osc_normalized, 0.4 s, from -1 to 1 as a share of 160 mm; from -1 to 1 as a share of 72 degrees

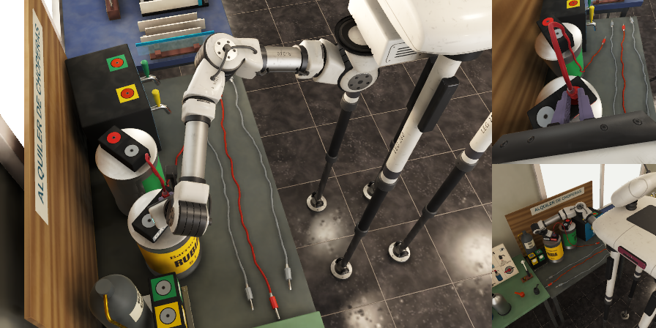R 760 192 301, 19 -64 -74, -96 -28 0, 15. Base. Camera 708 740 1305, -13 -51 -85, -97 24 0

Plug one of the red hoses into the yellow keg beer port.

[-0.003, -0.002, -0.001, -0.001, 0.001, 0.002, 0.45, 0.000, 0.000, 0.000]
